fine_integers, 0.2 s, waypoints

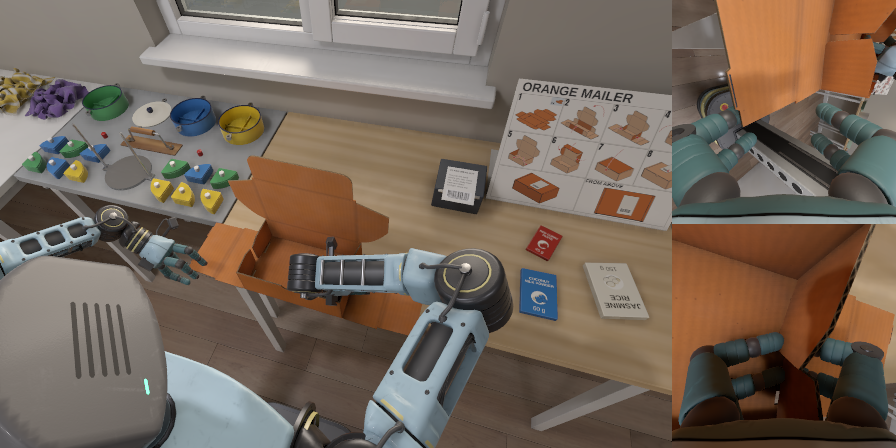R 443 -106 2, 42 -24 -88, 13 -94 32, 1, tips 18 -7 108, 19 9 109, -19 9 108, -19 -6 105. L 364 262 19, -3 -77 -64, -2 -64 77, 60, tips 18 38 120, 19 -38 120, -19 -38 120, -19 38 120. Base. Camera 59 -249 821, 54 23 -81, 30 -95 -7
44264,-10629,201,27756,2818,5780,52,1849,-729,10787,1857,942,10879,-1857,889,10810,-1857,-637,10456,36377,26233,1860,22674,-425,-209,5999,1845,3818,12043,1857,-3801,11983,-1857,-3803,12022,-1857,3794,11995,0,0,0

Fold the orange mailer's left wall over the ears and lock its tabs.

44308,-10736,-457,27487,2769,5962,0,1850,-453,10580,1857,308,10570,-1857,258,10474,-1857,-301,10455,37927,24622,7860,21718,-389,-245,5996,1834,3843,12056,1857,-3840,12075,-1857,-3801,12074,-1857,3823,11999,-80,-2,0
